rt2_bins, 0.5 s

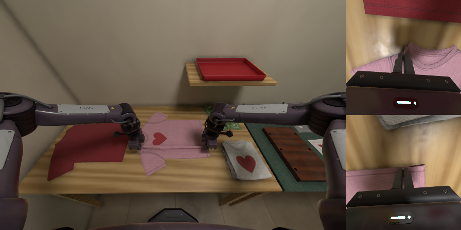R 484 -199 21, 0 0 -100, -100 0 0, 4. L 482 199 20, 0 0 -100, 100 0 0, 4. Base. Head 0 45. Camera 138 0 642, 70 0 -71, 0 -100 0

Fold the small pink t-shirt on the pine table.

0 121 128 183 128 128 128 242 120 128 183 128 128 128 242 128 128 128 128 128
